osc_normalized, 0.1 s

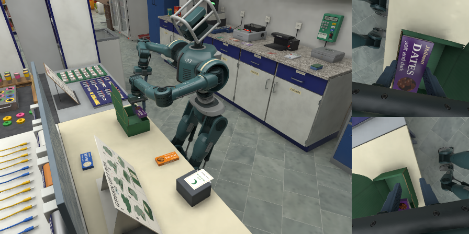R 329 -212 214, 17 -1 -99, -99 0 -17, 40. L 409 -37 122, -1 0 -100, 100 7 -1, 55. Base. Camera 740 1242 906, -35 -77 -54, -91 42 -1

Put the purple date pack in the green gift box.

[0.000, 0.000, 0.000, 0.000, 0.000, 0.000, 0.28, 0.058, -0.107, -0.003, 0.000, 0.000, 0.000, 0.05, 0.000, 0.000, 0.000]
